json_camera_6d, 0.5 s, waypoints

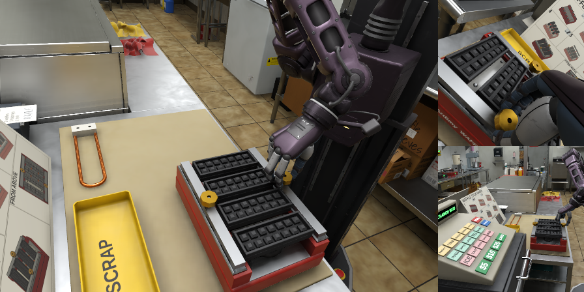R 125 59 560, -11 79 60, -85 24 -46, 25, tips 13 19 105, 20 57 106, 5 57 106, -8 33 55, -18 33 50. Base. Camera 484, 11 -79 -60
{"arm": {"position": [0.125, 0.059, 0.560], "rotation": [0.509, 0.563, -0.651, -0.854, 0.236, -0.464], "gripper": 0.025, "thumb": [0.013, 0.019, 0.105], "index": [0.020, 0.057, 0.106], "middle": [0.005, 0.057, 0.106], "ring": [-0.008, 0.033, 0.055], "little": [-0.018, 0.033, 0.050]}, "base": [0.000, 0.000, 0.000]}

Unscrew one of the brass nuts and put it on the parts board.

{"arm": {"position": [0.124, 0.057, 0.562], "rotation": [0.993, 0.117, 0.033, -0.045, 0.601, -0.798], "gripper": 0.005, "thumb": [0.017, 0.059, 0.087], "index": [0.017, 0.034, 0.097], "middle": [0.005, 0.039, 0.097], "ring": [-0.008, 0.033, 0.052], "little": [-0.017, 0.033, 0.046]}, "base": [0.000, 0.000, 0.000]}
